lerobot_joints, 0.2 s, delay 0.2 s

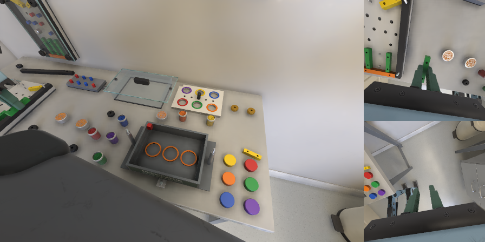R joints 134 80 -78 128 106 -106 51, 372 -366 182, 0 0 -100, 0 -100 0, 26. L joints 126 111 -87 107 -89 96 6, 290 624 93, 0 -1 -100, 17 -98 1, 11. Torso joints 319. Base. Camera 209 30 431, 55 24 -80, 40 -91 0
{"right_j1.pos": 133.9, "right_j2.pos": 79.7, "right_j3.pos": -78.2, "right_j4.pos": 127.8, "right_j5.pos": 105.8, "right_j6.pos": -106.3, "right_j7.pos": 50.6, "right_grip.pos": 24, "left_j1.pos": 125.9, "left_j2.pos": 111.0, "left_j3.pos": -87.0, "left_j4.pos": 106.9, "left_j5.pos": -89.0, "left_j6.pos": 95.7, "left_j7.pos": 5.9, "left_grip.pos": 10, "t1.pos": 319.4, "forward.pos": 0.0, "left.pos": 0.0, "turn_left.pos": 0.0}

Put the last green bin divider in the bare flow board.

{"right_j1.pos": 134.3, "right_j2.pos": 79.6, "right_j3.pos": -78.2, "right_j4.pos": 127.8, "right_j5.pos": 106.0, "right_j6.pos": -106.5, "right_j7.pos": 50.7, "right_grip.pos": 24, "left_j1.pos": 124.2, "left_j2.pos": 112.2, "left_j3.pos": -85.6, "left_j4.pos": 89.2, "left_j5.pos": -90.7, "left_j6.pos": 95.3, "left_j7.pos": -13.5, "left_grip.pos": 6, "t1.pos": 317.9, "forward.pos": 0.0, "left.pos": 0.0, "turn_left.pos": 0.0}
